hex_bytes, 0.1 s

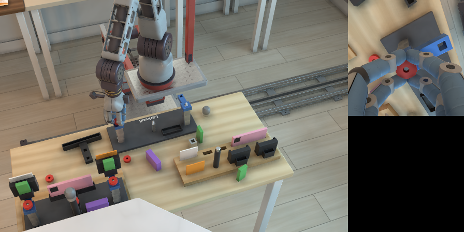R -215 1174 1047, 0 100 1, 12 -1 99, 0, tips 19 -6 145, 18 7 146, -18 8 146, -18 -7 146. Base. Camera 1311, 0 74 67, 100 0 0

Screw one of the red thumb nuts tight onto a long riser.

8008008007EE7F47E1E0C8007DE80980083180D80082C80B8007C880B800800800
